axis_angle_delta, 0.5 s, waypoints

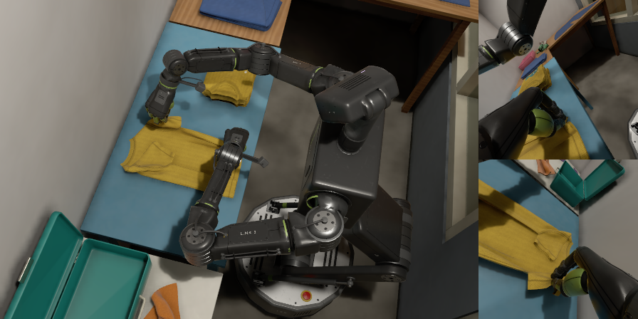R 585 -133 855, 6 -13 -99, 26 96 -11, 0, tips 15 40 124, 21 50 126, 7 51 126, -12 47 122, -28 49 109. L 314 -107 821, 1 -16 -99, 1 99 -16, 0, tips 14 -41 124, 22 -48 125, 4 -51 126, -12 -47 122, -28 -49 109. Base. Camera 238 673 2234, 4 -46 -89, -97 -22 7

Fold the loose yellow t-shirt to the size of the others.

right position: -0.1 4.5 0.6; rotation: -0.46 -0.15 0.88 12.8; thumb: 0.5 3.4 -1.8; index: -0.3 -2.0 -1.0; middle: -0.1 -1.1 -0.6; ring: 0.0 0.0 0.0; little: 0.0 0.1 0.0
left position: 0.1 1.3 0.4; rotation: -1.00 0.03 0.01 4.8; thumb: 0.5 -3.3 -1.7; index: -0.3 1.8 -0.9; middle: 0.1 1.0 -0.5; ring: 0.0 0.0 0.0; little: 0.0 -0.1 0.0
base: 0.0 0.0 0.0
